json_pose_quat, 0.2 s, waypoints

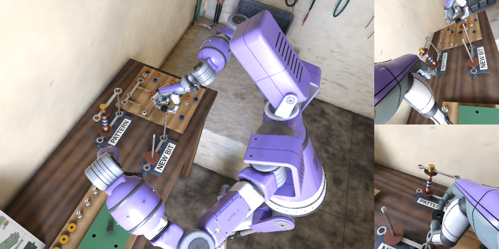R 451 -15 208, 1 37 -93, 100 -3 0, 13, tips 17 27 106, 17 65 108, 6 45 64, -10 42 57. L 479 326 266, 0 0 -100, -47 88 0, 96, tips 15 12 123, 21 -106 124, 4 -106 125, -13 -107 122. Base. Camera 214 745 1156, 11 -61 -78, -93 -34 13
{"right": {"position": [0.451, -0.015, 0.208], "rotation": [0.132, -0.706, -0.683, -0.135], "gripper": 0.013, "thumb": [0.017, 0.027, 0.106], "index": [0.017, 0.065, 0.108], "middle": [0.006, 0.045, 0.064], "ring": [-0.010, 0.042, 0.057]}, "left": {"position": [0.479, 0.326, 0.266], "rotation": [0.000, -0.243, 0.970, 0.001], "gripper": 0.096, "thumb": [0.015, 0.012, 0.123], "index": [0.021, -0.106, 0.124], "middle": [0.004, -0.106, 0.125], "ring": [-0.013, -0.107, 0.122]}, "base": [0.000, 0.000, 0.000]}

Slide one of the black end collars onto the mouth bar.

{"right": {"position": [0.444, 0.036, 0.208], "rotation": [0.132, -0.705, -0.683, -0.137], "gripper": 0.009, "thumb": [0.017, 0.029, 0.105], "index": [0.019, 0.061, 0.106]}, "left": {"position": [0.478, 0.326, 0.267], "rotation": [0.001, -0.244, 0.970, 0.001]}}
